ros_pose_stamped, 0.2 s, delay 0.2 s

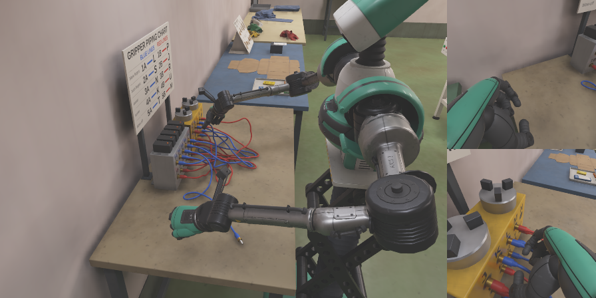R 560 -336 120, 50 9 -86, 3 -100 -8, 17, tips 17 24 106, 17 69 109, 6 43 74, -10 40 65, -22 39 59. L 437 325 179, -1 -50 -87, -100 3 -1, 13, tips 18 -28 106, 17 -67 108, 6 -43 74, -10 -40 66, -22 -39 60. Base. Camera 240 951 818, 15 -84 -53, -98 -18 0
right_pose: {position: {x: 0.5601, y: -0.3357, z: 0.1197}, orientation: {x: -0.965, y: -0.003, z: -0.259, w: 0.044}}
right_gripper: {position: 0.0166}
right_thumb: {thumb_x: 0.0167, thumb_y: 0.0244, thumb_z: 0.1063}
right_index: {index_x: 0.0169, index_y: 0.0688, index_z: 0.1087}
right_middle: {middle_x: 0.0065, middle_y: 0.0433, middle_z: 0.0738}
right_ring: {ring_x: -0.0099, ring_y: 0.0401, ring_z: 0.0648}
right_little: {little_x: -0.0217, little_y: 0.0393, little_z: 0.0594}
left_pose: {position: {x: 0.4368, y: 0.3247, z: 0.1795}, orientation: {x: 0.673, y: -0.692, z: 0.183, w: 0.184}}
left_gripper: {position: 0.0126}
left_thumb: {thumb_x: 0.0177, thumb_y: -0.0275, thumb_z: 0.1064}
left_index: {index_x: 0.0172, index_y: -0.0672, index_z: 0.1077}
left_middle: {middle_x: 0.0061, middle_y: -0.0432, middle_z: 0.0743}
left_ring: {ring_x: -0.0099, ring_y: -0.0403, ring_z: 0.0659}
left_little: {little_x: -0.0215, little_y: -0.0394, little_z: 0.0597}
base: {forward: 0.0000, left: 0.0000, turn_left: 0.000}

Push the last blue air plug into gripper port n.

right_pose: {position: {x: 0.5077, y: -0.2799, z: 0.1469}, orientation: {x: -0.944, y: -0.177, z: -0.267, w: 0.086}}
right_gripper: {position: 0.0109}
right_thumb: {thumb_x: 0.0166, thumb_y: 0.0267, thumb_z: 0.1060}
right_index: {index_x: 0.0172, index_y: 0.0655, index_z: 0.1072}
right_middle: {middle_x: 0.0065, middle_y: 0.0433, middle_z: 0.0745}
right_ring: {ring_x: -0.0099, ring_y: 0.0401, ring_z: 0.0662}
right_little: {little_x: -0.0208, little_y: 0.0393, little_z: 0.0593}
left_pose: {position: {x: 0.4359, y: 0.3247, z: 0.1797}, orientation: {x: 0.673, y: -0.692, z: 0.183, w: 0.183}}
left_gripper: {position: 0.0129}
left_thumb: {thumb_x: 0.0177, thumb_y: -0.0276, thumb_z: 0.1064}
left_index: {index_x: 0.0168, index_y: -0.0674, index_z: 0.1079}
left_middle: {middle_x: 0.0060, middle_y: -0.0432, middle_z: 0.0747}
left_ring: {ring_x: -0.0099, ring_y: -0.0403, ring_z: 0.0657}
left_little: {little_x: -0.0213, little_y: -0.0395, little_z: 0.0597}
base: {forward: 0.0000, left: 0.0001, turn_left: 0.000}
